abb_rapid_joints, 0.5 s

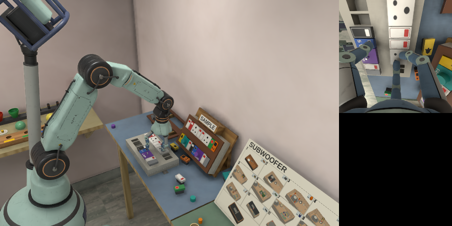R joints -11 20 103 1 51 33, 436 96 868, -7 4 -100, 91 -40 -8, 47, tips 0 -62 147, 14 10 147, -12 10 147. Torso joints 177. Base. Camera 60 -991 1735, 31 80 -51, 93 -38 -2
MoveAbsJ [-10.5,19.7,102.7,1.1,50.6,33.4], vmax, fine, tool0;
g_MoveTo 47.1;
Set_thumb [0.0,-61.5,146.6];
Set_index [14.0,9.7,146.9];
Set_middle [-12.3,10.4,146.7];
Set_torso [177.2];
Set_base [0.0,0.0,0.0];

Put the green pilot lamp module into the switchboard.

MoveAbsJ [-10.1,18.7,102.2,1.6,52.3,34.4], vmax, fine, tool0;
g_MoveTo 48.0;
Set_thumb [0.0,-61.6,146.6];
Set_index [14.9,8.5,146.8];
Set_middle [-14.9,8.9,147.1];
Set_base [0.0,-0.1,0.0];
